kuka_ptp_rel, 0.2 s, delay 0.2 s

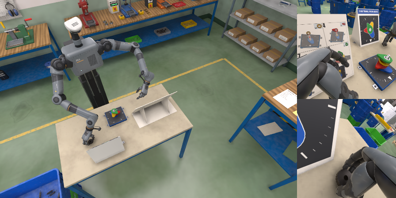R joints 25 34 -50 75 9 -85 117, 565 -314 21, 0 1 -100, 29 -96 -1, 43, tips 17 15 124, 26 74 125, 6 76 125, -13 40 66. L joints 12 70 -26 100 112 -52 -5, 489 268 172, -36 -57 -74, -90 41 12, 43, tips 17 -6 123, 27 -87 125, 6 -43 75, -13 -40 67. Torso joints 814. Base. Camera 1440 -241 1415, -53 35 -77, 59 81 -4

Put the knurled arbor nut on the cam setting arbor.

R: GRIP(24.7)
R: SET_thumb({thumb_x 0.9, thumb_y 10.1, thumb_z -2.5})
R: SET_index({index_x -1.0, index_y -5.8, index_z -1.5})
R: SET_middle({middle_x 0.0, middle_y -4.2, middle_z -1.2})
R: SET_ring({ring_x 0.0, ring_y 0.0, ring_z -1.0})
L: GRIP(42.3)
